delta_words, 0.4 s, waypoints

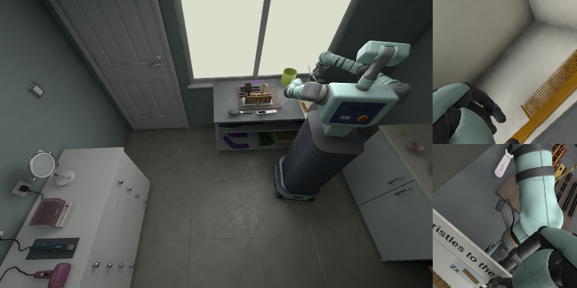R 804 986 1316, 48 87 -5, -87 49 9, 0, tips 13 32 104, 18 42 105, 4 44 104. L 768 1215 1339, 0 100 0, -100 0 -3, 14, tips 15 -21 90, 14 -58 92, 5 -36 62. Base. Camera 1996, -3 82 57, 100 4 0

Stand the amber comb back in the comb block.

R right 0 tipaway 0t500514495i499491497m500497499 L right 5 down 22 tipaway 0 close 1t500500500i500500499m500500500 B500500500
